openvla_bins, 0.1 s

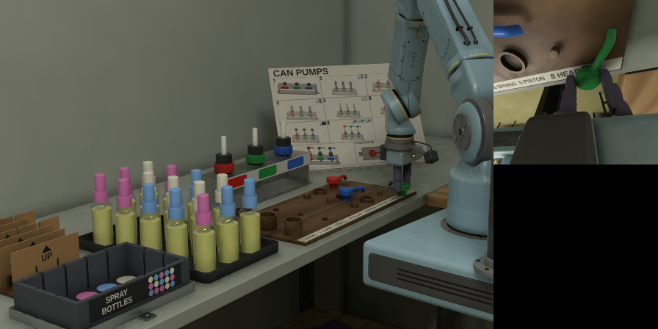R 353 49 1913, 2 97 24, 62 -19 76, 33. Base. Camera 1298, -2 -97 -22

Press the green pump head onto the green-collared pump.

128 128 128 128 128 128 102 128 128 128
